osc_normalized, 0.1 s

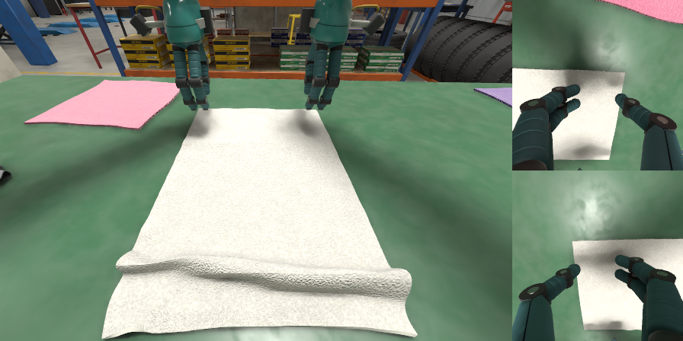R 584 -112 881, 2 3 -100, -100 -2 -2, 50, tips 0 -34 145, 12 33 146, -12 33 146. L 584 108 881, 2 -3 -100, 100 -1 2, 50, tips 0 34 145, 12 -33 147, -12 -33 146. Base. Head 0 43. Camera 191 0 1038, 73 0 -68, 0 -100 0

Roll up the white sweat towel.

[0.000, 0.000, 0.000, 0.000, 0.000, 0.000, 0.21, 0.000, 0.000, 0.000, 0.000, 0.000, 0.000, 0.000, 0.000, 0.000, 0.000, 0.000, 0.000, 0.000, 0.000, 0.000, 0.20, 0.000, 0.000, 0.000, 0.000, 0.000, 0.000, 0.000, 0.000, 0.000, 0.000, 0.000, 0.000, 0.000, 0.000]
